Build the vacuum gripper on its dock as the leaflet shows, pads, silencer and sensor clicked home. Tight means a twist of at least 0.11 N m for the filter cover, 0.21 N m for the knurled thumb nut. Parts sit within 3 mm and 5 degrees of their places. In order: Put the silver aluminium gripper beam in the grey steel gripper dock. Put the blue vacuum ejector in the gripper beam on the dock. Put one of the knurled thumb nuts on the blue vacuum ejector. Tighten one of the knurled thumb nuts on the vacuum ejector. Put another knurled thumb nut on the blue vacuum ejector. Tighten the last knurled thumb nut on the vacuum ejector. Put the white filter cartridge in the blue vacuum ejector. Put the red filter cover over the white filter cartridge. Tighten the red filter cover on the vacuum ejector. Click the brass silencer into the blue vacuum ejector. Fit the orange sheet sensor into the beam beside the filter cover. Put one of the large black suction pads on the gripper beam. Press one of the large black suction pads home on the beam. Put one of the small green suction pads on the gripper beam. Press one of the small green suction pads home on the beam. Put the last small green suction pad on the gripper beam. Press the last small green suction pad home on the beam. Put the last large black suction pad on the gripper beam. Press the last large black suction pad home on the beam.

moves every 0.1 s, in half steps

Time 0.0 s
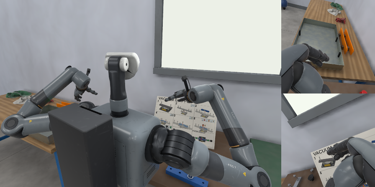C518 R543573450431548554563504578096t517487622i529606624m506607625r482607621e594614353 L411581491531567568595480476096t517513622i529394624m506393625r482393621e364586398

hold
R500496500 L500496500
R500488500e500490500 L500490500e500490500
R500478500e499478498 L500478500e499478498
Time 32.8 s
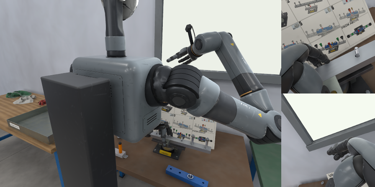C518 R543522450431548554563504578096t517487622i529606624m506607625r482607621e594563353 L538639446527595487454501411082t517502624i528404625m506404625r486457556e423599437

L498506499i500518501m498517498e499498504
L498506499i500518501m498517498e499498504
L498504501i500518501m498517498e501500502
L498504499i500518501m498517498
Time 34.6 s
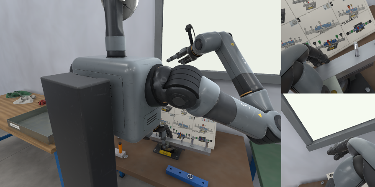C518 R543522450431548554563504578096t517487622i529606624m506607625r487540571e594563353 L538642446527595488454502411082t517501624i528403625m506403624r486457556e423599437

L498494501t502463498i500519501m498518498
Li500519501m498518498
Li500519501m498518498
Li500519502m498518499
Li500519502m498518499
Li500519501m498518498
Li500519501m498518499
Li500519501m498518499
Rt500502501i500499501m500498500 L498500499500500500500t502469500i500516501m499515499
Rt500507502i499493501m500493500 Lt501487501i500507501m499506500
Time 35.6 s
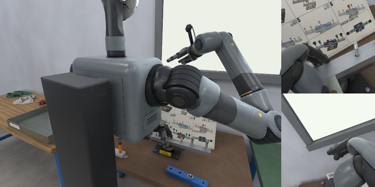C518 R543522450431548554563504578096t517487622i529606624m506607625r487540567e594563353 L538642446527595487454501411082t517501624i528403625m506403625r486457556e423599437

Rt500511502i499489501m500488500 Lt500501500i500499500m500499500
Rt500510501i499486501m500488500
Rt500512500i499488500m500488500 Lt500502500i500499500m500499500
Rt500510500i499490500m500489500 Lt500501500i500498500m500498500
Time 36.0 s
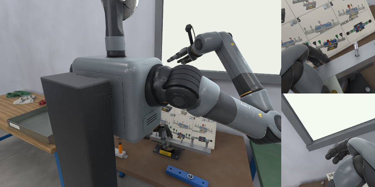C518 R543522450431548554563504578075t517500624i528590625m506593625r487540567e594563353 L538642446527595487454501411087t517504624i528401624m506401625r486457556e423599437

Rt500505500i500496500m500495500 Lt500503500i500500501m500496500r500500501
Rt500505500i500498500m500496500 L500500500t500508498i501494499m500491500r500501505
Rt500507500i500497500m500498500r500500499 Lm500493500r500503506
Rt500499500i500499500m500499500r500501500 Lm500496500r500502507
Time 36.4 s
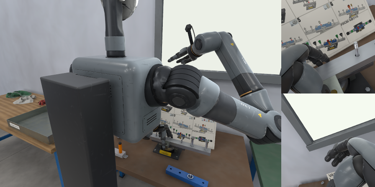C518 R543522450431548554563504578061t517508624i527585625m506586625r487540567e594563353 L538642446527595487454501411096t517510623i529395624m506393625r487459560e423599437

Rt500502500i500499500m500498500 Lr500501505
Rt500499500i500501500m500499500 Lt500501500r500500504
Lt500501500
Rr500499500
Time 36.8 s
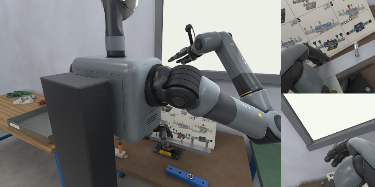C518 R543522450431548554563504578060t517509624i527585625m506585625r487541567e594563353 L538642446527595487454501411096t517513622i529394623m506393625r487460566e423599437

Lr500500501
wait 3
L500498500
L496482501
L491460505
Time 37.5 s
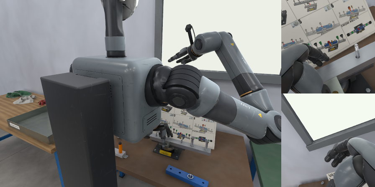C518 R543522450431548554563504578060t517509624i527585625m506585625r487540567e594563353 L537641446527595487454501411096t517513622i529394623m506393625r487460567e423599437

L474444516501498502500
L454436533501498504500e464484519
L438444550502498506500e450476528
L432458565504498507500t500498501i500505502m500502500e444470528
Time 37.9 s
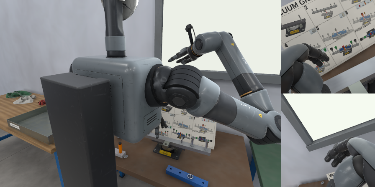C518 R543522450431548554563504578060t517509624i527585625m506585625r487540567e594563353 L528628453525596489455501411096t517513622i529394623m506393625r487460567e416596441

L432470573502498508500t500493502i499512502m500508500e443466526
L437478580502498506500t500489502i499515501m500512500e446462527
L444484584502498506500t500490501m500512500e452462527
L448488589504496505500t500488500i499508499m500512500e460462527
